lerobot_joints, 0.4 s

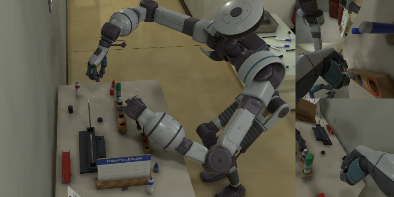R joints 129 63 -84 106 -101 63 -157, 790 -284 152, 1 0 -100, 92 39 1, 15, tips 22 39 153, 34 74 154, 9 76 155. L joints 89 27 -44 98 108 -79 -118, 714 -74 87, 34 -74 -58, 91 42 0, 31, tips 21 -32 153, 34 -84 154, 9 -84 154. Torso joints 286. Base. Camera 1307 1384 1384, -35 -70 -62, -91 41 4
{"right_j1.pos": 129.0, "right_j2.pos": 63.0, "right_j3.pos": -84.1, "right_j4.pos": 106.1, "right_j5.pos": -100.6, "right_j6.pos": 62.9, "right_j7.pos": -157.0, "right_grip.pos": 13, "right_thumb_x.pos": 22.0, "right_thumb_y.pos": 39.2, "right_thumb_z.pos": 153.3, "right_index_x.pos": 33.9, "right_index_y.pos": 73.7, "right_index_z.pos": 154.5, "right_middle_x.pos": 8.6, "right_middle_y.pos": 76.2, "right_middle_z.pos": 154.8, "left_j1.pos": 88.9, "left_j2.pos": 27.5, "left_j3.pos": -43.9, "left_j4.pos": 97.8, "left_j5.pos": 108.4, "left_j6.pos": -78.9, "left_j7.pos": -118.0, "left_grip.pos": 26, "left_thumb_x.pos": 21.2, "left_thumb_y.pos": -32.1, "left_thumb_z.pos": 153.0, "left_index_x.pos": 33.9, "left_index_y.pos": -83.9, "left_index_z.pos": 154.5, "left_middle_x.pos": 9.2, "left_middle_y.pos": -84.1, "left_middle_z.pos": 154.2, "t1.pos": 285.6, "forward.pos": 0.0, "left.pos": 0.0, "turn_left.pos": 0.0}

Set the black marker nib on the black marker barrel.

{"right_j1.pos": 130.1, "right_j2.pos": 58.1, "right_j3.pos": -82.0, "right_j4.pos": 110.4, "right_j5.pos": -99.1, "right_j6.pos": 66.2, "right_j7.pos": -154.9, "right_grip.pos": 1, "right_thumb_x.pos": 21.9, "right_thumb_y.pos": 50.9, "right_thumb_z.pos": 150.4, "right_index_x.pos": 32.7, "right_index_y.pos": 68.8, "right_index_z.pos": 153.4, "right_middle_x.pos": 8.5, "right_middle_y.pos": 69.2, "right_middle_z.pos": 152.9, "left_j1.pos": 88.5, "left_j2.pos": 27.5, "left_j3.pos": -44.0, "left_j4.pos": 97.6, "left_j5.pos": 108.3, "left_j6.pos": -78.8, "left_j7.pos": -118.4, "left_grip.pos": 26, "left_thumb_x.pos": 21.3, "left_thumb_y.pos": -32.0, "left_thumb_z.pos": 153.4, "left_index_x.pos": 33.9, "left_index_y.pos": -83.9, "left_index_z.pos": 154.5, "left_middle_x.pos": 9.2, "left_middle_y.pos": -84.2, "left_middle_z.pos": 154.2, "t1.pos": 290.7, "forward.pos": -0.1, "left.pos": -0.1, "turn_left.pos": 0.0}
